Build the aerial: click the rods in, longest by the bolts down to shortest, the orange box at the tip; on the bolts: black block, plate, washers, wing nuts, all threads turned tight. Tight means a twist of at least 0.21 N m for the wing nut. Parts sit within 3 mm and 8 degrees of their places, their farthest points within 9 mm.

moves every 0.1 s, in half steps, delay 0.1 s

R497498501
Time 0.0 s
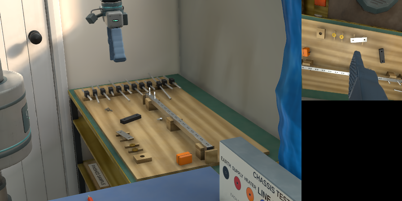C519 R464594641500600500477500597090e387475651

B505502500
B516508500
B531516500
B541521500
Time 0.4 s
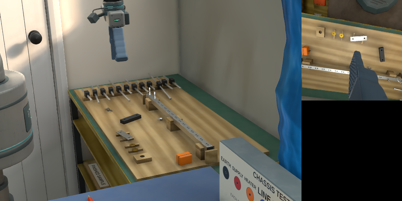C519 R467594643500600501477499597090e390475652

B544522500
B538519500
B525513500
hold
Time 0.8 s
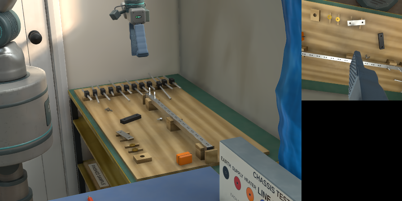C519 R482594656500600500477500597090e403475664

hold
hold
hold
hold
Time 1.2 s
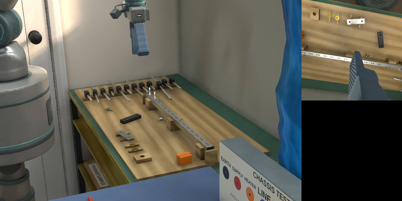C519 R482593656500600500477500597090e405475666

hold
hold
hold
hold
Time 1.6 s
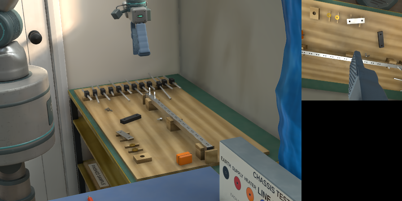C519 R482594656500600500477500597090e405475666

hold
R486496517
R472492539500498500500
R454488566500496500500
R444484585500496500500
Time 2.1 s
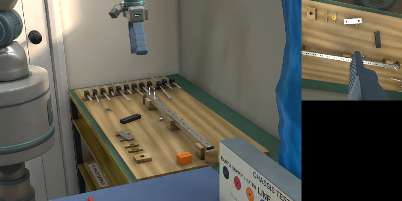C519 R479593661500600500477500597090e403474667

R437484595500496500500
R436486597500494500500
R436486597
R436486597502494501500
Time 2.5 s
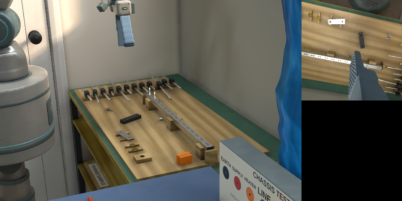C519 R467591679500600499473501596090e393470672

R436484597
R434484596502494501500
R434486596
R434486596503494499500
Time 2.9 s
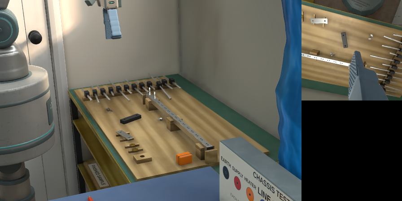C519 R455588698500600499470501595090e383468675

R436486597
R436484597502494501500
R436484597
R436486597502494501500
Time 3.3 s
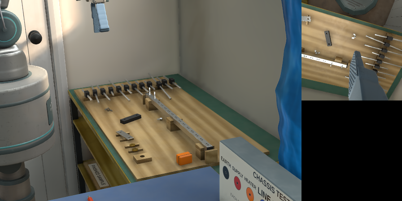C519 R442586718501600499467501594090e377468677

R434486596503494502500
R434486596503494502500
R436486597503496502500
R436486597502496501500
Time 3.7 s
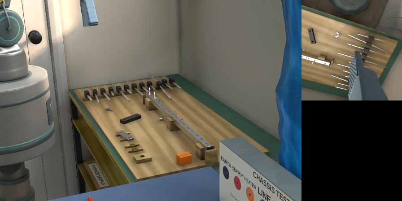C519 R430583737500600499464501593090e375468679

R437486595502496501500
R440486587502494501500
R451488571
R465490549
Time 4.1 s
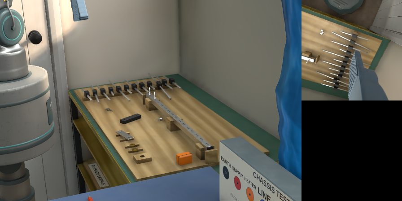C519 R419581753501600499461501592090e375468685

R483494525
hold
R498498499
hold
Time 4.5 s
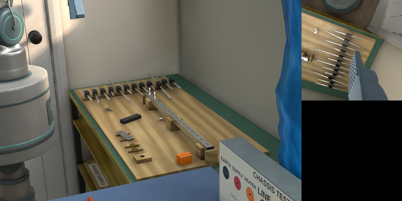C519 R415580760500600499460501592090e376469688

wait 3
R498496496
hold
R496496495
R498496496
hold
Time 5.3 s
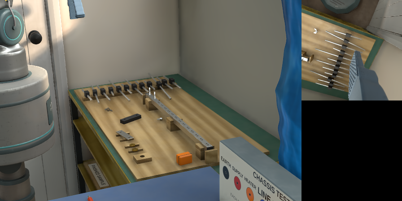C519 R415580760500600500460500592090e375469688

hold
R499502497
R499514497e500516500
R498530496e500534500
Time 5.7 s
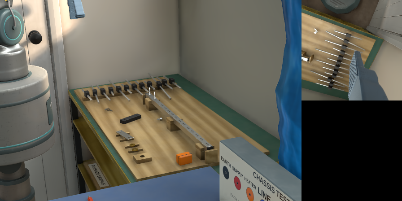C519 R415581760500600500460500592090e375469688

R498546496e500546500
R497554498e502548504
R498552499e502548504
R498548499e501548503
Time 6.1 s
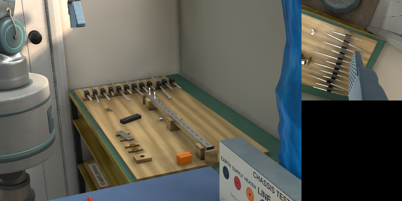C519 R415591760500600500460500592090e376477689

R499542497e500546500
R498542496e500546500
R498538496e499544497
R498528496e497542493
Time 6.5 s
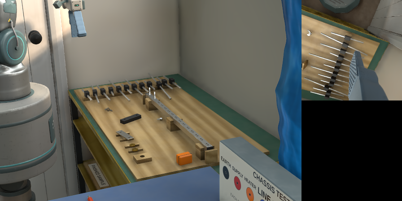C519 R415600760500600500460500592090e376486689

R499512497e498526496
hold
hold
R498500499
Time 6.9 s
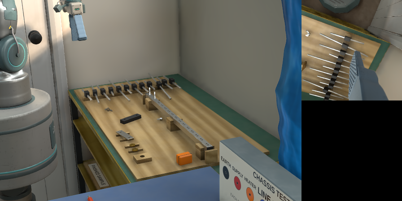C519 R415603760500600500460500592090e375492688

hold
hold
R498520496
R498544496
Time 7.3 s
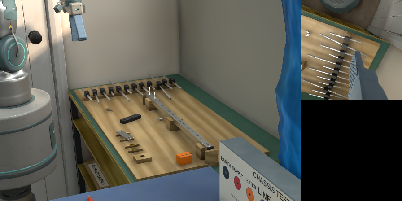C519 R415603760500600500460500592090e375492688

R498576496
R498594499
R498606499
R498604499
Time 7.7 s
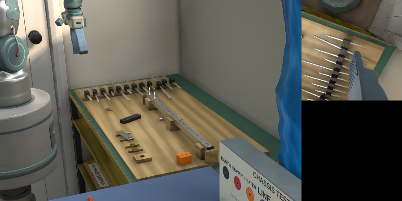C519 R415619760500600499460501592090e379494695

R498582496
R498556496
R498526496
hold
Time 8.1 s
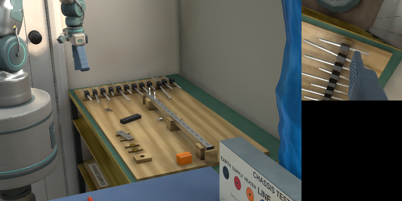C519 R415635760500600499461501592090e385498706

hold
hold
R515500484500500500460
R535504465500500500460
R561508444500502500460
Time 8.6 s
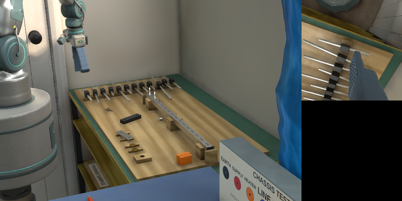C519 R415635759500600499460500592090e386498706

R578512429500502500460
R588514422501502498479
R590516418501504498500
R588516417
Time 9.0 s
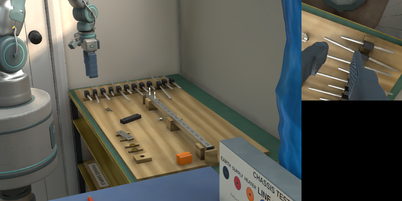C519 R430638747499600500461500592040e392499702

R590516418498504499500
R590516418
R590516418498504499500
R590516418
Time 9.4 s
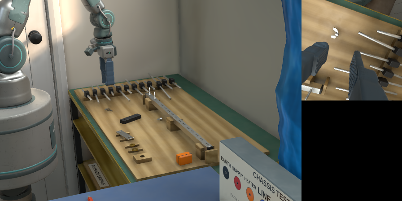C519 R448641731499600501464499593040e403501698

R590516418499504497500
R590516418
R590516418
R592516419498502499500
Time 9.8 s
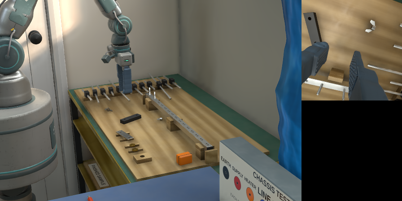C519 R466645715499600501466499594040e414505692

R592516419498504499500
R589516420
R583518425498504499500
R560524446
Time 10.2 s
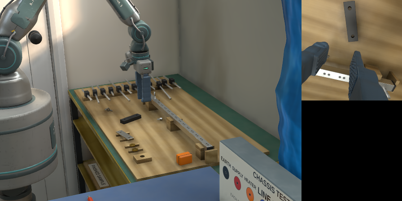C519 R484649699499600501468499595040e426511685

R534530470
R512522489
hold
hold
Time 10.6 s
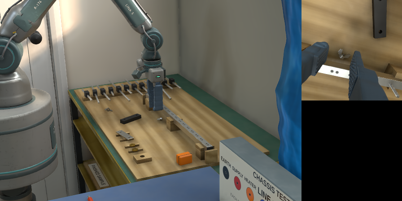C519 R493654691499600501469499595040e434516682

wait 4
R499498502
hold
R499498502
hold
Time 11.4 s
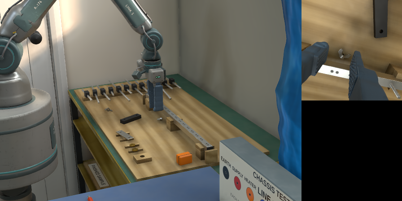C519 R493654691500600500469500595040e434516682

hold
R498498506498506499500
R499500509498510499500
R499514509499510497500
R499530504501508498500
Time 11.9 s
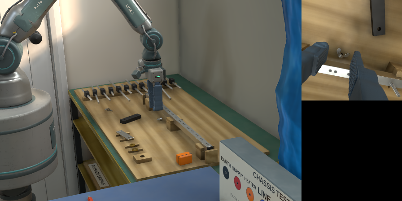C519 R493655693500600500473500596040e434516683

R499546502
R502552501500502500500
R500546500
R499530497
